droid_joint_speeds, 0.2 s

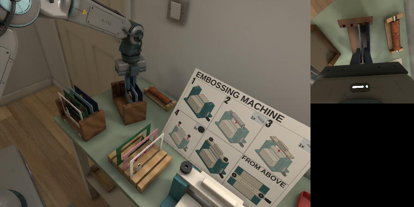R joints -32 37 -23 86 16 61 111, 606 161 131, 0 0 -100, 96 -28 0, 12. Torso joints 463. Camera 226 -351 608, 54 51 -66, 74 -67 8

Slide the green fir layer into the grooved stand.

[-0.01, -0.10, -0.03, -0.07, -0.04, 0.16, 0.03, 0.89, 0.000]
